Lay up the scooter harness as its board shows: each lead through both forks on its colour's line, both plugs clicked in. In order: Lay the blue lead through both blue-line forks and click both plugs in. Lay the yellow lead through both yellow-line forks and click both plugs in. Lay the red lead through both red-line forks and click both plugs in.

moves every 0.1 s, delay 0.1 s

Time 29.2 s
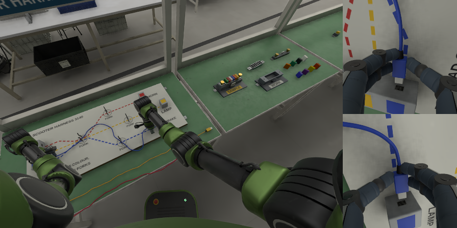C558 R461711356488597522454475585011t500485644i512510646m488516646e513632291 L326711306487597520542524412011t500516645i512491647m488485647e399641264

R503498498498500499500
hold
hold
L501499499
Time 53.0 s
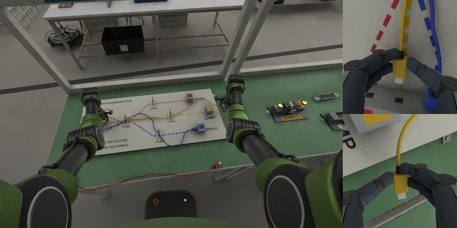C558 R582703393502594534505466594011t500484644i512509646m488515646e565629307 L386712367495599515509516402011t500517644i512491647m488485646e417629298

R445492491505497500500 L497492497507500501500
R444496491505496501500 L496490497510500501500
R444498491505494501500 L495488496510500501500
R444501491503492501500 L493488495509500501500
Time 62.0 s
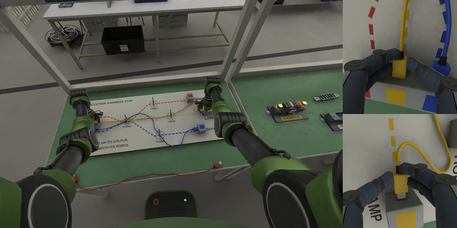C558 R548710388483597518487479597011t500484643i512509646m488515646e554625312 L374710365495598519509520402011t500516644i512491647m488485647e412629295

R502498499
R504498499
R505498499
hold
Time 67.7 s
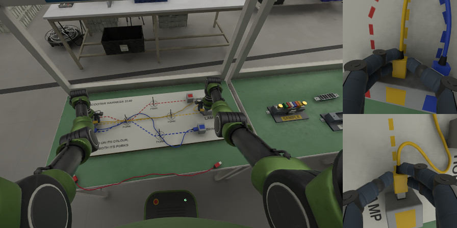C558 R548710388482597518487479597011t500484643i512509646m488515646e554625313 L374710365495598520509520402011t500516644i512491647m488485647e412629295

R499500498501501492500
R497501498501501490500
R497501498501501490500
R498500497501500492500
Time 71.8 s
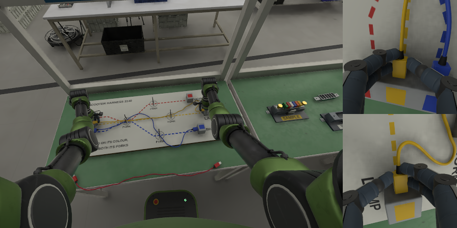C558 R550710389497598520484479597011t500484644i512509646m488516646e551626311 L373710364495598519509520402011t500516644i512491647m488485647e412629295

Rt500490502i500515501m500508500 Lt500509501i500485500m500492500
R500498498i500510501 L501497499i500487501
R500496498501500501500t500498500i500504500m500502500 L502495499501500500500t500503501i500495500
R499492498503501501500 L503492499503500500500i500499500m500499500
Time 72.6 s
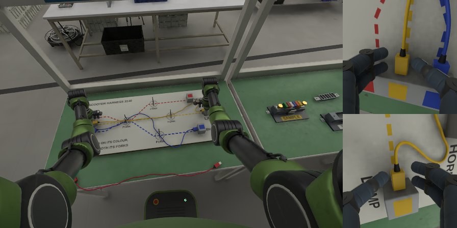C558 R550707388496596526486473595032t500475645i512524646m488524647e551632304 L374707364495597525510526404032t500525646i512476646m488476646e413634290

R513480469518500503500 L512481480515507500500
R522486457514499502500 L515487473511511500500
R529492447511498502500 L518492467508516500500
R533496441508497501500 L519495463505518499500
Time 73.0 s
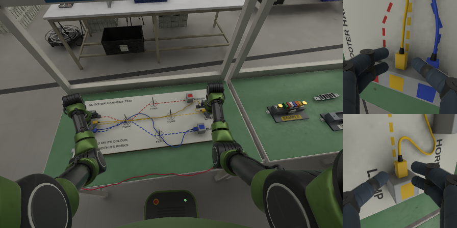C558 R553701382493590544487455589032t500475645i512524646m488524647e552645286 L377701360497591541505541409032t500525646i512476646m488477646e419644277

R535498439506496501500 L519497461503520499500
R536499437504496501500 L519498460502520500500
R536499437503496501500 L519499460501520500500
R535499437502496500500 L520499460501520500500
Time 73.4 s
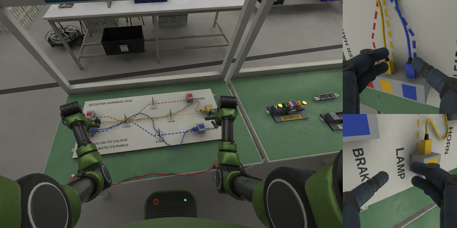C558 R563700363490586551484448584032t500475645i512524646m488524647e554653265 L382699349507589545487545412032t500525646i512476646m488477646e424650265

R535499437502496500500 L520499460500520500500
R535499438 L519499460499520500500
R535499438501497500500 L519499461498520500500
R535499438500497499500 L519499461498520501500
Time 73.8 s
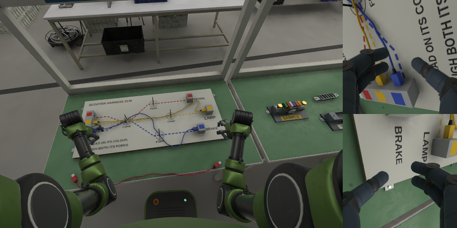C558 R574699344487584552481446582032t500475645i512524646m488524647e553656248 L389699337516589543468546417032t500525646i512476646m488477646e430654255

R535498438499496499500 L519499461498520501500
R534498438497496499500 L520498462498520502500
R533498440495496498500 L519498462497520503500
R532498443493497497500 L519498464497519504500
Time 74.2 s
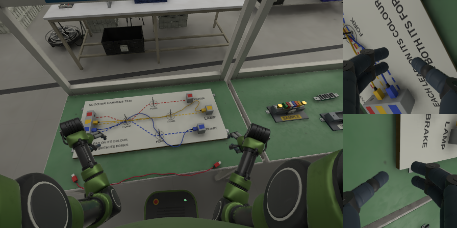C558 R586699325485585551477447581032t500475645i512524646m488524647e547656236 L395699325524590536450544425032t500525646i512476646m488477646e436655246

R532498445491497495500 L518499465497518504500
R531499446489497494500 L518499466497518505500
R530498447488497494500 L518498466497518505500
R529498448487498494500 L518498466497517505500
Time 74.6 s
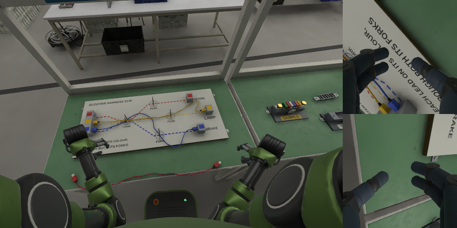C558 R594699309486588545473453584032t500475645i512524646m488524647e542655233 L400699315527592529435540435032t500525646i512476646m488477646e442656237

R527498451488498494500 L516498468498516505500
R525499457489498495500 L514499472498514504500
R519499467492498496500 L511499479499511503500
R513499478494499497500 L507499486499507502500
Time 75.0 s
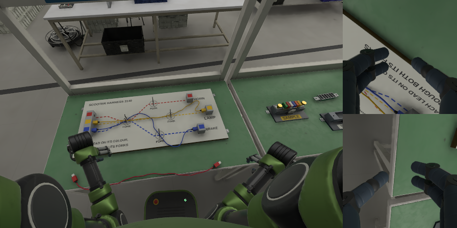C558 R605698291491594532468467589032t500475645i512524646m488524647e539655234 L406698304526594521421533448032t500525646i512476646m488477646e447655227

R507499488 L504500492
L501500496500502501500
hold
hold
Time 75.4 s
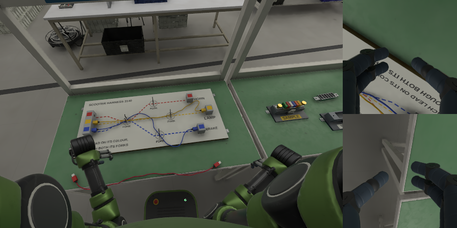C558 R608698286493596527466472590032t500475645i512524646m488524647e539655234 L408698300525595519417531453032t500525646i512476646m488477646e449654223

R500500499
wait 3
R500500500 L500500500
R499501501
hold
hold
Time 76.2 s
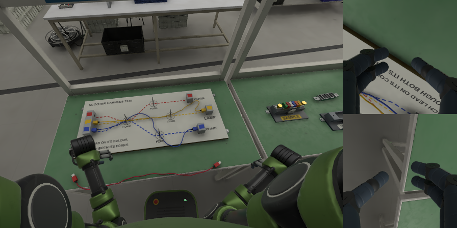C558 R608698286494596527466473590032t500475645i512524646m488524647e539655234 L408698300525595519417531453032t500525646i512476646m488477646e449654223

hold
R500499499 L499500499
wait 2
L500500499 B500504503
B499515510
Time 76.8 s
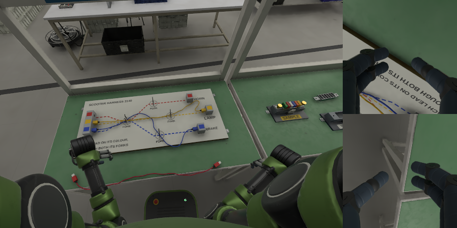C558 R608698286494596527466472590032t500475645i512524646m488524647e539655234 L408698300525595519417531453032t500525646i512476646m488477646e449654223

B497529520
B495542529
B494550535
B494553537
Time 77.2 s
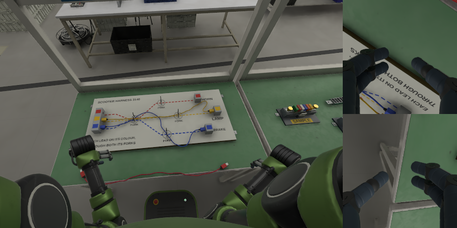C558 R606699286493596527466472590032t500475645i512524646m488524647e535655233 L405698300524595518417530453032t500525646i512476646m488477646e445654223

B494548534
B495539527
B497525518
hold
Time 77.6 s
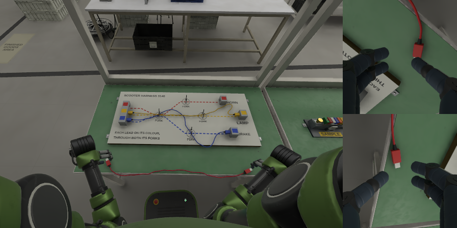C558 R610697286494596527466473590032t500475645i512524646m488524647e543655234 L410699300526595519417532454032t500525646i512476646m488477646e453654223

hold
hold
hold
R495498499
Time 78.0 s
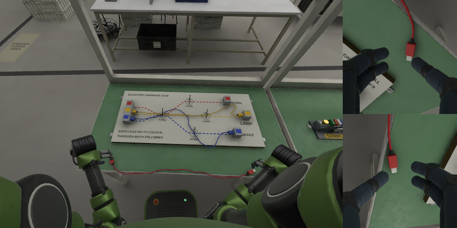C558 R608699286493596527466472590032t500475645i512524646m488524647e538655234 L408698300525595519417531454032t500525646i512476646m488477646e448654223

hold
hold
hold
hold
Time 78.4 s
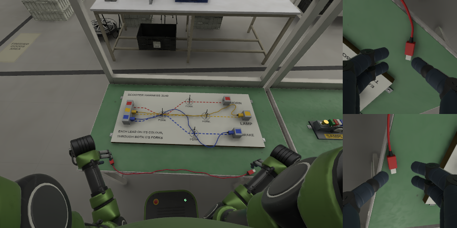C558 R608698286494596527466473590032t500475645i512524646m488524647e540655234 L408699300525595519417531453032t500525646i512476646m488477646e450654223

hold
hold
hold
hold
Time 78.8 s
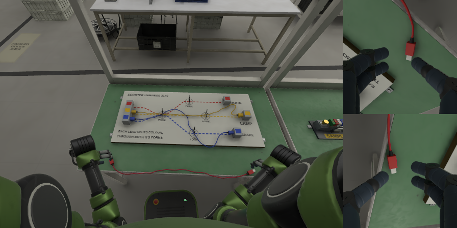C558 R608699286494596527466472590032t500475645i512524646m488524647e538655234 L408698300525595519417531453032t500525646i512476646m488477646e448654223

R499502499 L499503499500500501500
R500506500499500499500 L500506500499500502500
R500516501497500498500 L501515501498500504500
R500525502495500498500 L501525502498500507500
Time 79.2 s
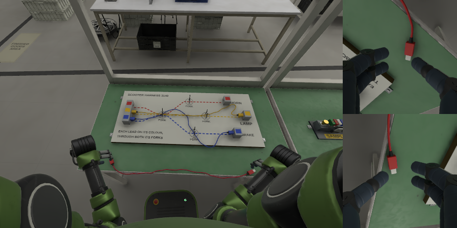C558 R608699286494596527466473590032t500475645i512524646m488524647e539655234 L408699300524595518417530453032t500525646i512476646m488477646e449654223

R500535503494500497500 L501534502497500510500
R500539504493500496500 L501539502496500511500
R500538504493500496500 L501538502496500510500
R500534503493500497500 L500534502496500508500
